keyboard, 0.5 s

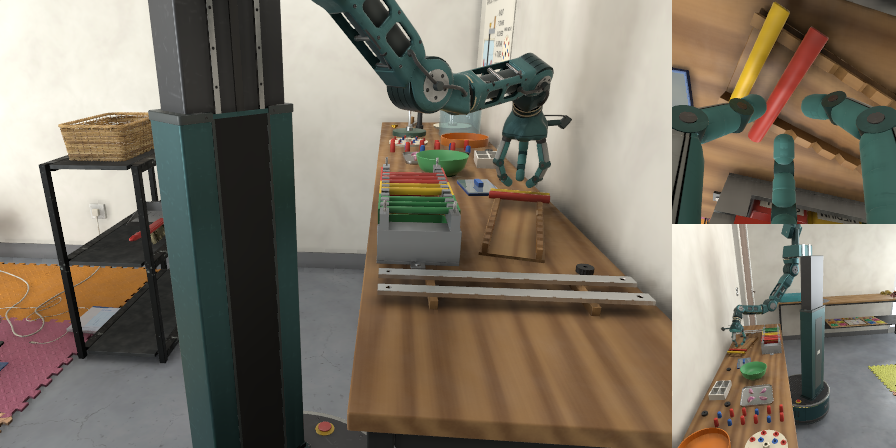R 406 281 1096, 3 100 6, -36 7 -93, 33, tips 0 -25 153, 22 12 152, -22 13 153. Base. Camera 355, 0 33 94, 100 1 0

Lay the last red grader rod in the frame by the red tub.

> f36 s1 i3 l1
